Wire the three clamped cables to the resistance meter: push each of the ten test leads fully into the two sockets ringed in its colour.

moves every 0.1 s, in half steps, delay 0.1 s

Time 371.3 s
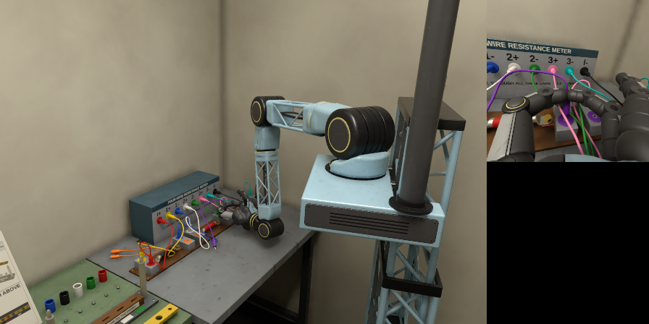C520 R482689644432497573573495568000t500488658i530595676m500507661r470595676e526577611

R504508496
R510506493
R515502492
R516504491
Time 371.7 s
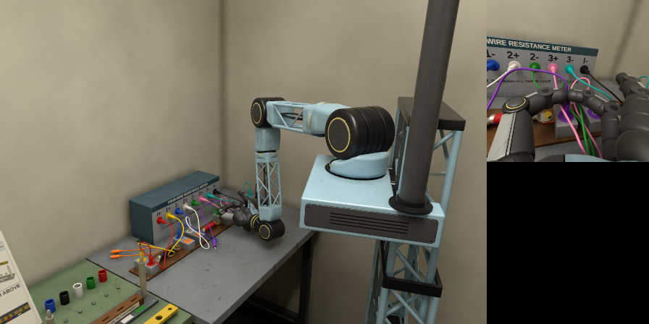C520 R483690643432498573573495568000t500488659i530595676m500507661r470595676e526579611

R513504494t500521485m500468474
R510504496499500499500t500519486i500501500m500471477r500501500
Ri500503499m500470477r500502499
hold
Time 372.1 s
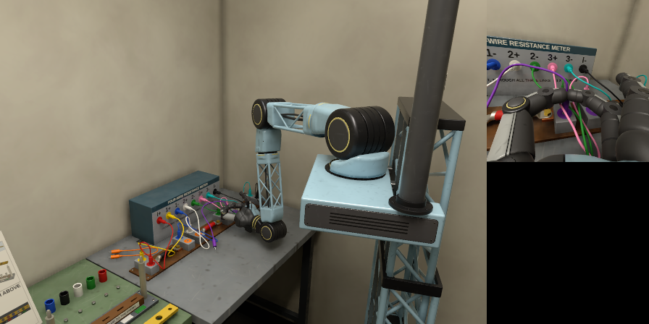C520 R485691642432497573573495568000t500488659i530595676m500507662r470596676e527580611

Rt500521485m500469475r500502499
hold
R504500496t500522484m500468473
hold
R504502496t500523483i500499500m500467472r500499501
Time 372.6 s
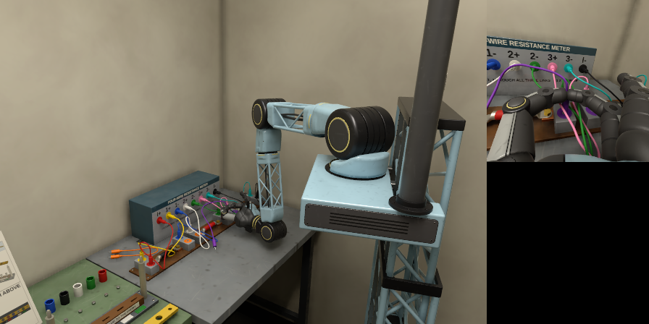C520 R485691642432497573573495568000t500488660i530597675m500507662r470598675e527580611

R506506497m500466471r500498501
R507512496
R507516496t500524482i500499501m500465470r500498501
R506518497
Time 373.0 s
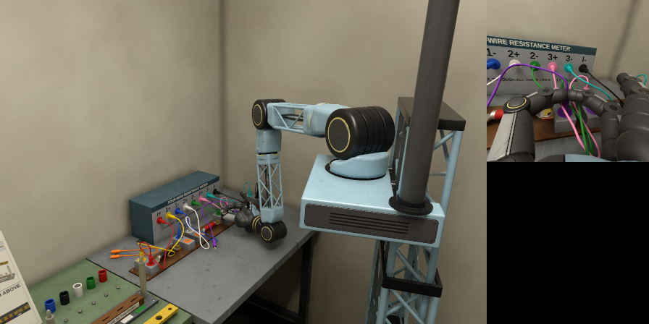C520 R485691642432497573573495568000t500488660i530596675m500507662r470597676e527581611

R506520497
R506520495
hold
R506520497
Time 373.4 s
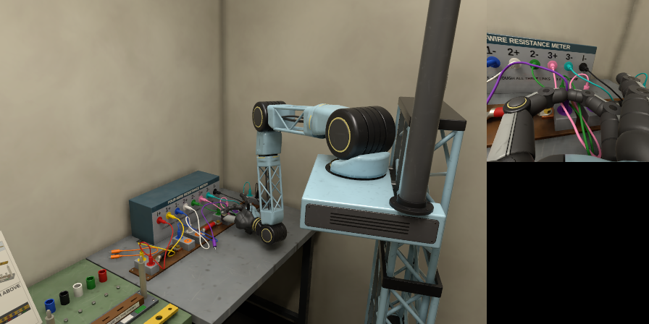C520 R485693642432496573573495568000t500488660i530596676m500507663r470596676e527582611

hold
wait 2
R506510497e496498498
R506500497t500524481r500499500e493488498
R506498497t500517486i500507496m500474478r500507496
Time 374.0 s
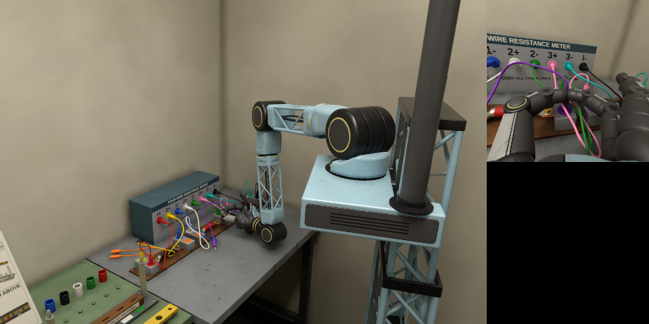C520 R485692642432496573573495568000t500488660i530596676m500507663r470596676e527582611

Rt500502495i500517491m500495491r500517491
Rt500491497i500523485m500511497r500522487
Rt500489498i500520486m500514498r500518488
R504500496t500489498i500513490m500515500r500510492
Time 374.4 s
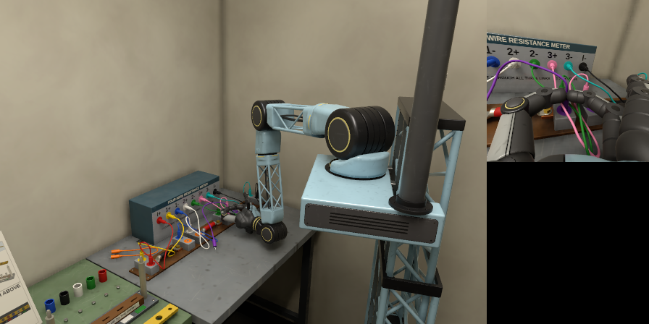C520 R485692642432497573573495568003t500484658i530613666m500510659r470613666e527581611

Rt500494500i500508493m500507501r500509492
Rt500499500
Ri500502498
Rm500499500
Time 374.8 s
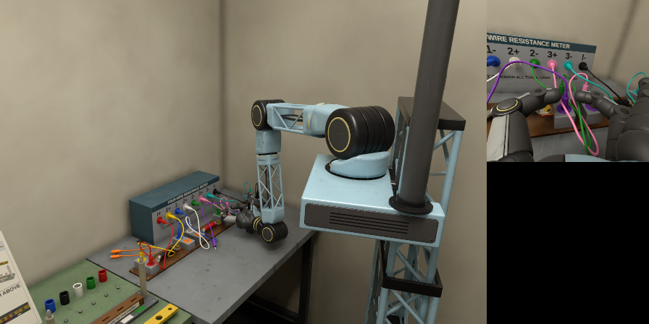C520 R486692642432498573573495568021t500477658i530623658m500521660r470623658e527581611

hold
hold
R519496480
R536490457497500500500
R533476435486500496500
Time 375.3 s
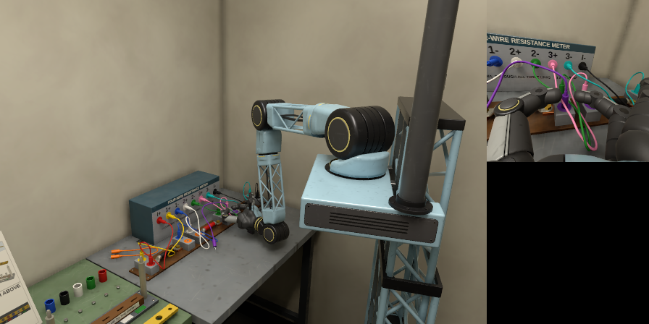C520 R488692639432498573573495568019t500478658i530625657m500520660r470624657e527581611

R515464427474500492500
R494462430457500491500
R482468438444504492500
R474476445435508491500e509360492
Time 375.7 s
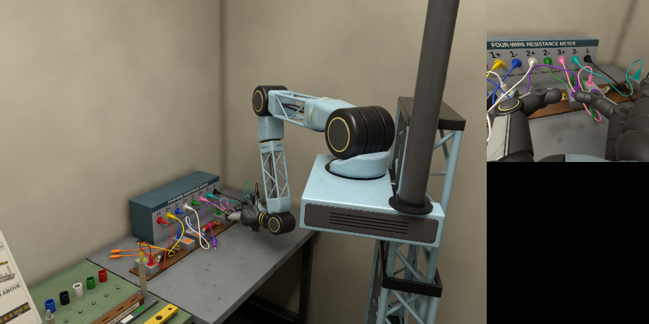C520 R490686625433519572574507567019t500478658i530625656m500520660r470624657e527568612

R471482448434510490500
R470486449437512487500
R473492452437514484500
R473496455440514481500
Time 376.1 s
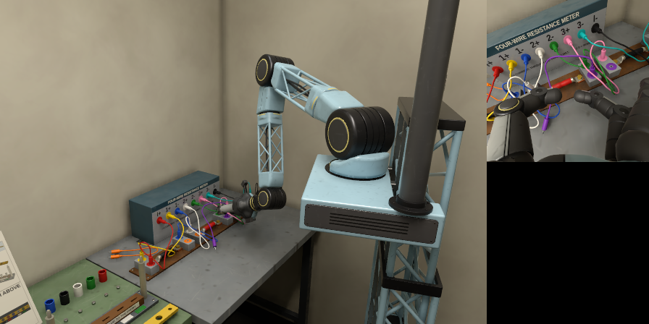C520 R485684613441554560580529552019t500478658i530625657m500520660r470624657e530541610

R471500453444514477500
R470506452449510471500
R467514452454504467500
R468524453459500467500e445452448
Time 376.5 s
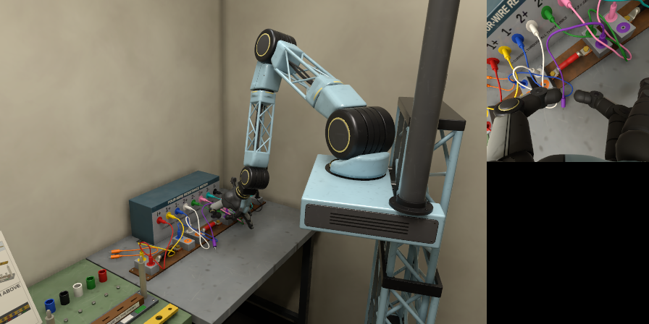C520 R480685603458581540590531532019t500478658i530625657m500520660r470624657e529520602

R470536457465498470500e432478451
R479542471473498479500
R488542487485498487500
R496528496
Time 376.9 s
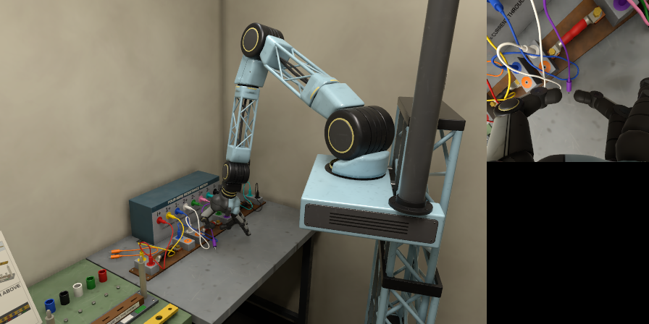C520 R475693595473594520594521527019t500478658i530625657m500520660r470624657e517515593

hold
hold
hold
hold
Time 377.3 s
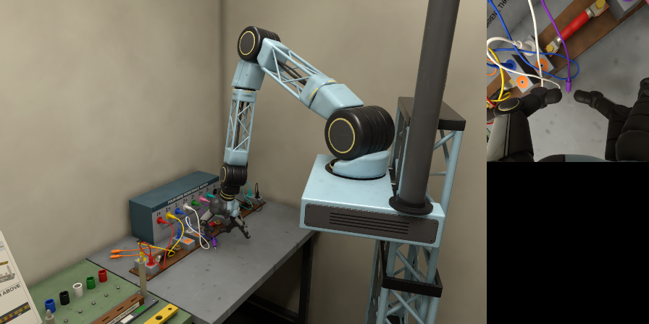C520 R475696595474595519594520527019t500478658i530625657m500520660r470624657e514518593

R498518513497490500500
R493536522494480500500
R490548525493478501500
R488546519494480500500
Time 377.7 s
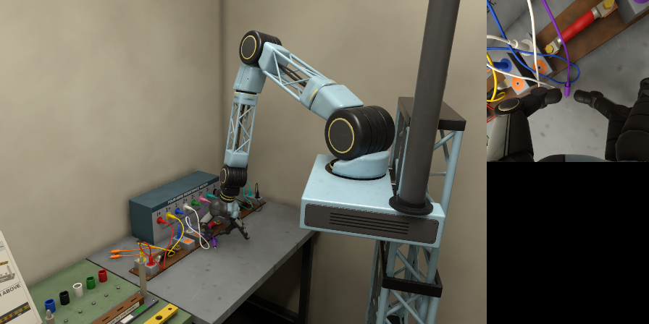C520 R474701598473595514591520535019t500478658i530625657m500520660r470624657e516521595

R488538511497488500500
R490530507
R493520504t500501500m500499500
Rt500504500m500495500
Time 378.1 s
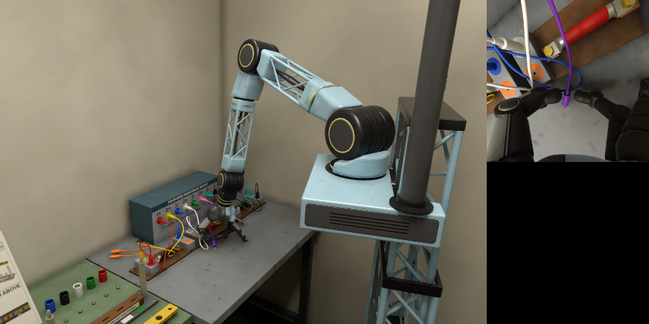C520 R471707600475596511590519540019t500478658i530625657m500520660r470629653e514528597

R503512506
Rt500504500m500495500
Rt500503500m500495500
R503510503t500503500m500495500
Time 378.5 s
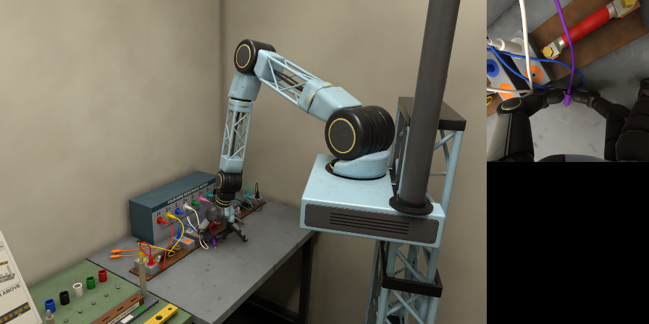C520 R471707600476596511590518540010t500482658i530625657m500515660r470629653e511528595

Rt500503500m500495500
Rt500504500m500495500
Rt500504498i500498502m500493497
Rt500512492i500494505m500480487r500493506
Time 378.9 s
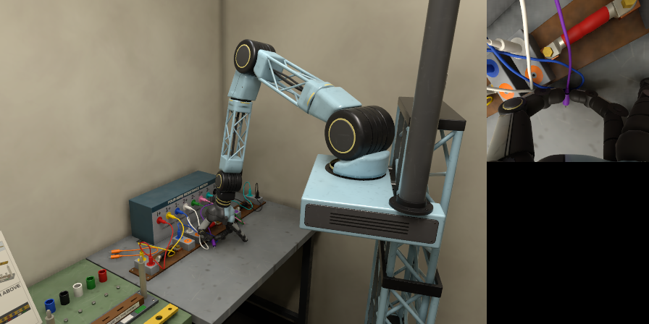C520 R471707600476596511590517540006t500483658i530625657m500512661r470629653e511528595

Rt500520486i500493506m500469476r500492507
R501510501t500522485i500492506m500466473r500492508
R501508501i500492506r500491508
R501498501t500523484i500492506m500466473r500492507
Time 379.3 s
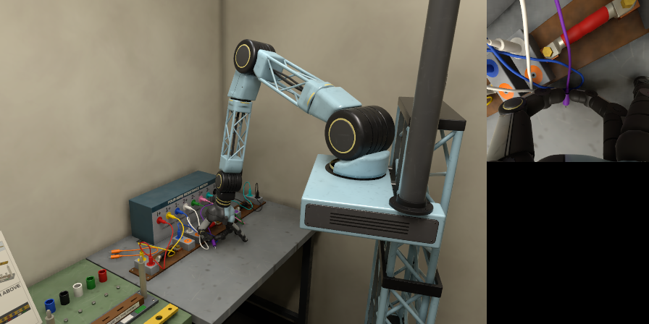C520 R471707600477597511590517540005t500483659i530617663m500512661r470628653e511528595

R501488501498496510500t500524483i500492505m500466473
R500472503t500521486i500492505m500474480r500493506
R501460501i500492505m500473480r500493506
R500470500i500492505r500492506
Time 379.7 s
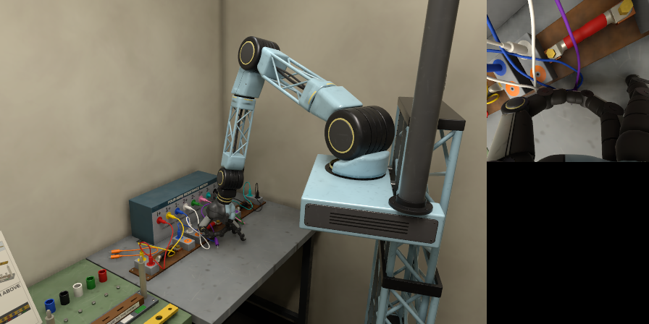C520 R471703601474596511589520541000t500488657i530607669m500505657r470621660e515526597

Ri500492505m500472479r500492506
Rt500520486i500492504r500492506
Rr500492505
Rt500519486i500496502m500473479r500492505
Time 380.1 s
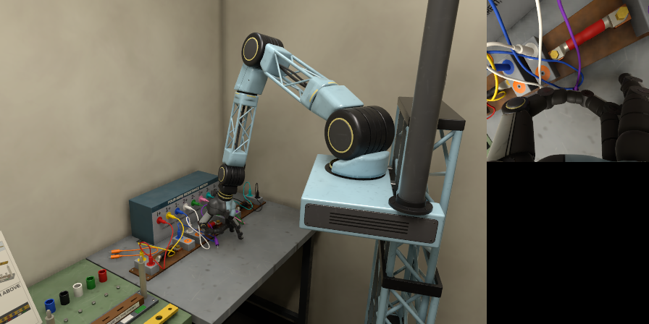C520 R471701600473596510589521541000t500488657i530599674m500505657r470613666e518523597

R501500501496506498500t500516488i500497501m500476482
R501500510486522494500t500508493i500507496m500487490r500503498
R501498516479534489500t500494499i500519489m500506499r500514491
R501496516476538489500t500486502i500523487m500518503r500517488
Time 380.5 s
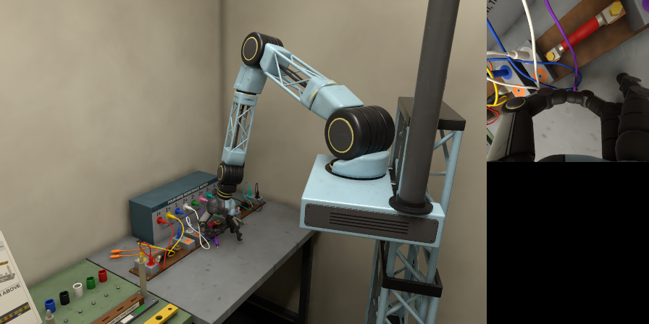C520 R472701601475596508592521534000t500488657i530596676m500505657r470606670e517522597

R501496516478536490500t500487502i500519487m500519504r500513490
R503496516481534491500t500491501i500513490m500513503
R502498514482530492500i500508493m500505501r500503497
R499498511485526492500t500499500m500500501
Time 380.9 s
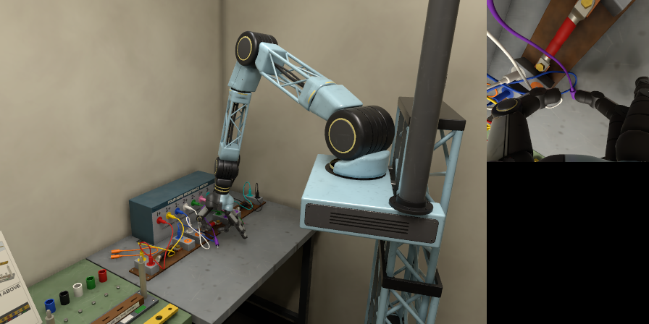C520 R472700605483598497599517502023t500476658i530622659m500522660r470624658e512521593

R501498510486522494500t500501500m500499500
R502498509489518494500
R503500506490512495500m500499500
R500500503496506498500
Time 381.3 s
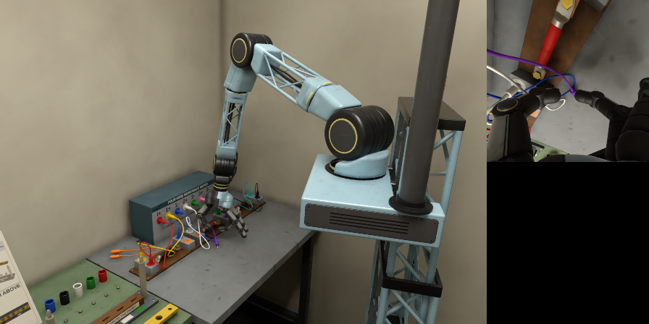C520 R473700606486598490598513487023t500476658i530624657m500522660r470624657e508522590

Rt500501500m500499500
R501500499500500500500
R500500500t500501500m500499500
hold
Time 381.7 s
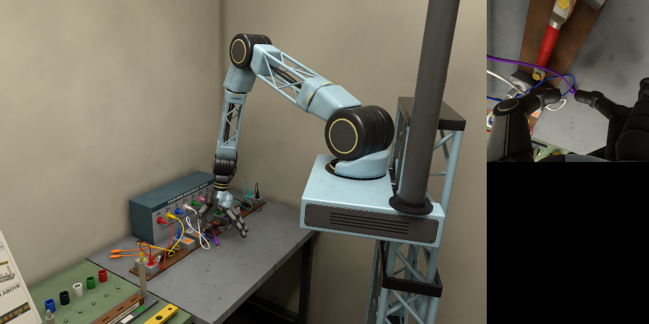C520 R473699606486598488598512484021t500477658i530625657m500521660r470624657e507522590

hold
R501514499
R501528499
R500534500
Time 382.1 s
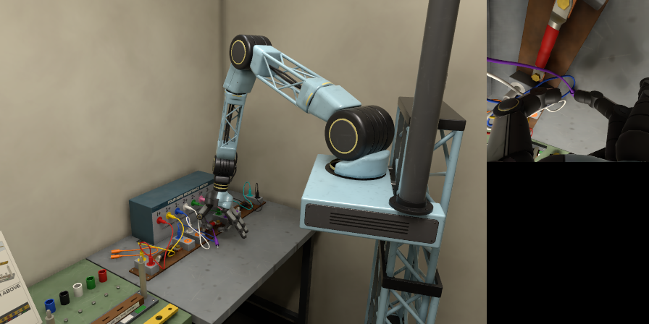C520 R473701606486598488598512484020t500477658i530625657m500520660r470624657e507523590

R500526500
R500520500
R501516499
hold
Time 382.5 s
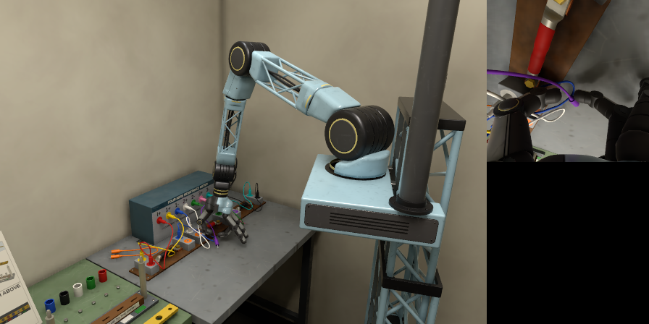C520 R472707607486598488598512484020t500477658i530625657m500520660r470624657e507528592

R500502500
hold
Rt500503500m500497500
Rt500504500m500495500
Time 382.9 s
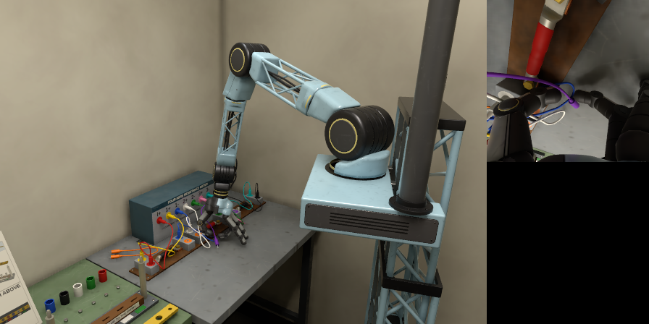C520 R473708607486598488598512484020t500477658i530625657m500520660r470624657e507529593

Rt500504500m500495500
Rt500504500m500495500
Rt500504500m500495500
Rm500495500
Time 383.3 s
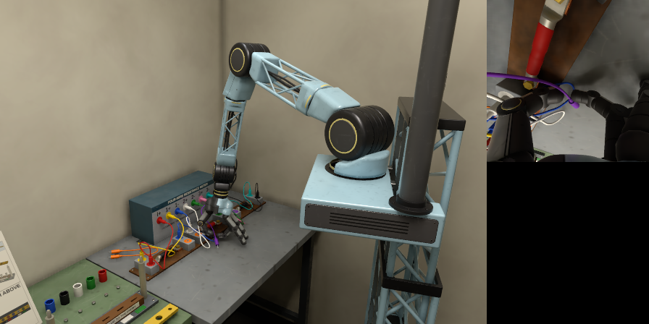C520 R472708607486598488598512484010t500481658i530625657m500515660r470624657e507529593

Rt500504500m500495500
Rt500504500m500495500
Rt500504500m500495500
Rt500505500m500494500
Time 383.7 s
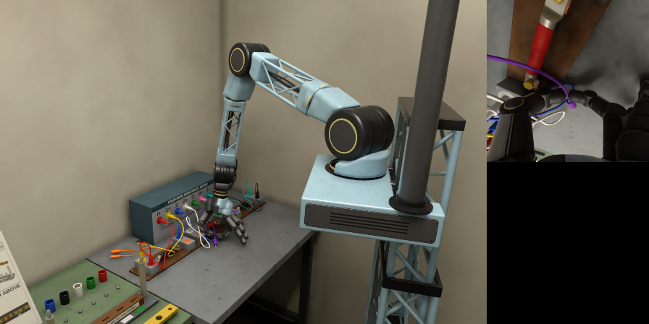C520 R473708607486598488598512484002t500485658i530625657m500510661r470624657e507529593

Rt500505499m500494499
Rt500501499m500498499
Rt500504497i500498502m500493496r500498502
Rt500506496i500494505m500490494r500495505
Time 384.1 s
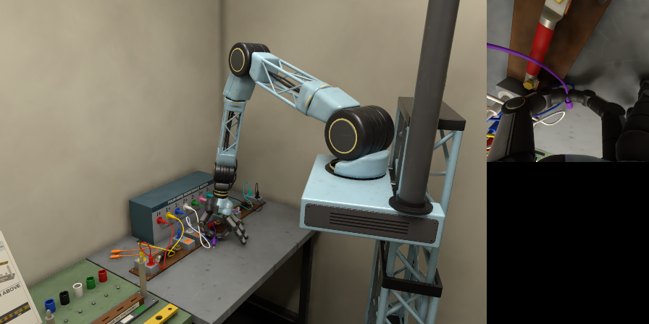C520 R473708607486598488598512484000t500486659i530625657m500509662r470624657e507529593

Rt500508495i500493506m500487492r500493506
Ri500492506r500492506
R500496500i500492506r500492506
R500492500t500506497i500492506m500490495r500492506
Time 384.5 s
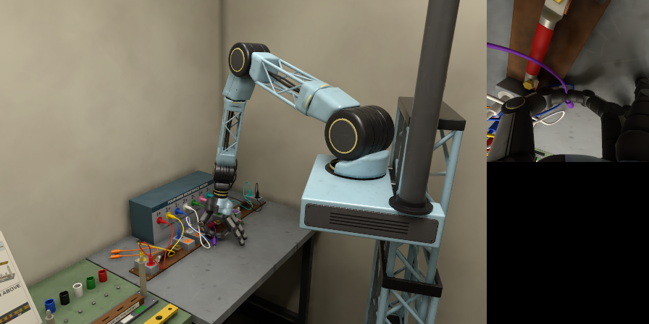C520 R473707607487598488598511484000t500487658i530619661m500507661r470616664e506529593

R500484500500500500500t500504498i500492506m500493496r500492505
R500478500t500503498i500492505m500494497r500492505
R500478500i500492505r500492505
Rt500504498i500492505r500493504
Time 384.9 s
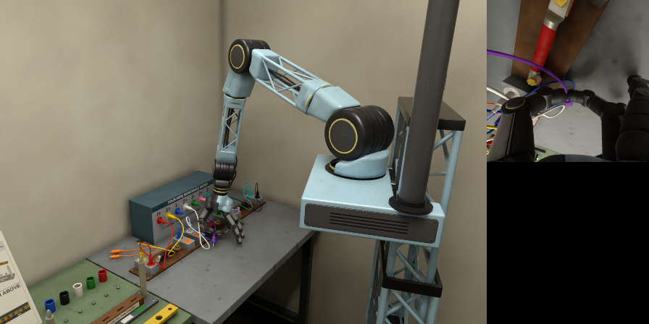C520 R473704607487598488598511484000t500487658i530609668m500507661r470607670e506526591

Ri500493504r500494503
Ri500494503
Ri500495502m500493496r500497501
Ri500496502r500498501
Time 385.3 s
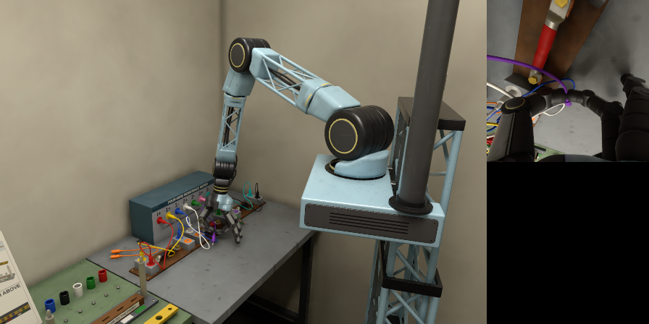C520 R473703607487598488598511484000t500487658i530601673m500507661r470600673e507525591

Ri500497502r500497501
Ri500497502r500497502
Ri500497502r500497502
Ri500497501m500492496
R509498495500496497500t500505497r500498501
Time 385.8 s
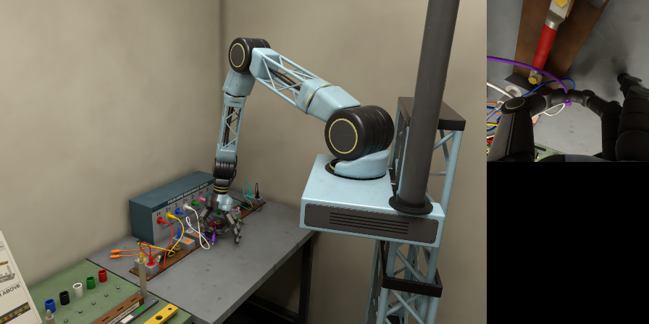C520 R473703607487598488598511484000t500487658i530597675m500507661r470597675e507525591

R525494488502488493500m500492495
R541494479501478489500
R554496476501472486500r500499500
R559504473501470483500m500491495e466496469
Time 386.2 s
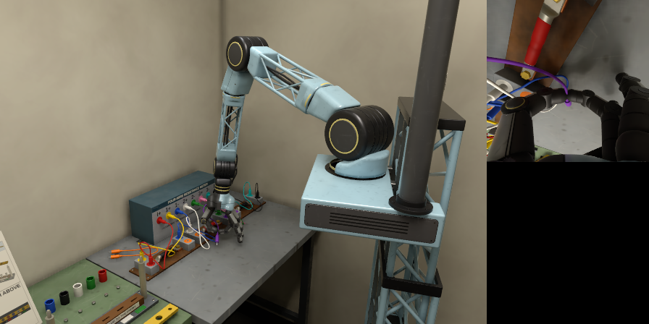C520 R477702604492599488599507492000t500487658i530595676m500507661r470595676e504524588

R562512471500470482500t500506497
R549522474499474484500t500507497m500490494
R525530488498482489500t500507496m500489493
R506534500499488493500
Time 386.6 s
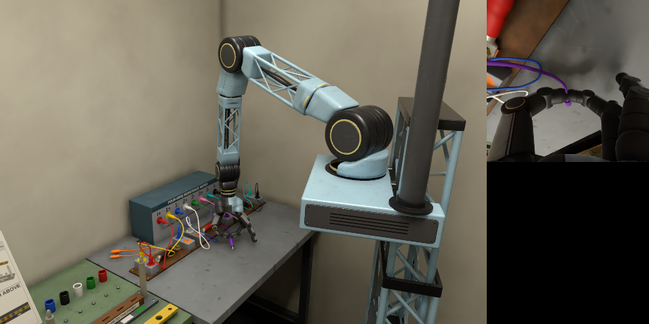C520 R489705599505599488599496513000t500487658i530595676m500507661r470594676e497524583

R497530506m500489494
R498520504t500505497i500503499m500491495r500503499
Rt500499498i500510495m500500497r500514493
Rt500493499i500521488m500509499r500520489
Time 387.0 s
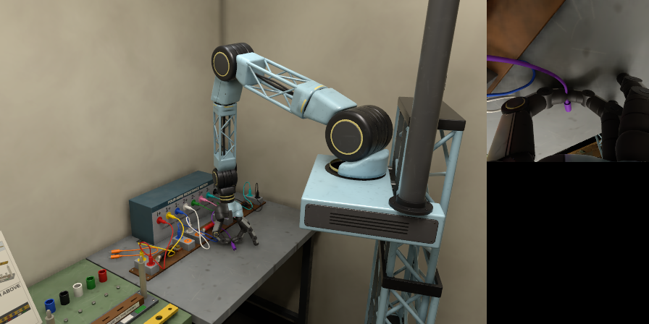C520 R490710599510599488598492518000t500487658i530596675m500507660r470595676e492530581

Rt500491500i500524485m500513500r500521487
R501502501t500491501i500519487m500512500r500517488
Ri500511491m500507501r500512490
Rt500498500i500504496m500502500
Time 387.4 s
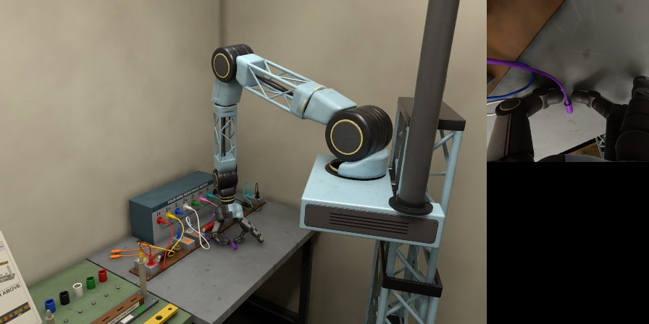C520 R490711599510599488598493518015t500480657i530621661m500518660r470618663e493531582

hold
R500494500i500502498
R500484500i500503497
R502474496i500503497
